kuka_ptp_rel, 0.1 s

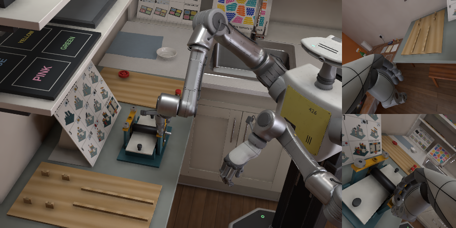R joints 130 46 -140 105 127 -81 169, 576 -318 144, -1 0 -100, -53 -85 1, 26, tips 15 30 133, 26 74 135, 6 72 134, -11 46 60. L joints 83 50 -63 140 62 -101 101, 526 59 183, 0 -1 -100, -100 2 0, 30, tips 15 -28 134, 25 -74 135, 7 -73 135, -11 -74 131. Torso joints 726. Base. Camera 1345 787 1235, -48 -64 -60, -83 56 6

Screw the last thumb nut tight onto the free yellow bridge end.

R: GRIP(30.3)
R: SET_thumb({thumb_x -1.0, thumb_y -1.2, thumb_z 0.0})
R: SET_index({index_x -1.0, index_y 1.5, index_z 0.0})
R: SET_middle({middle_x 0.0, middle_y 1.1, middle_z 0.0})
R: SET_ring({ring_x 0.0, ring_y -1.3, ring_z 2.5})
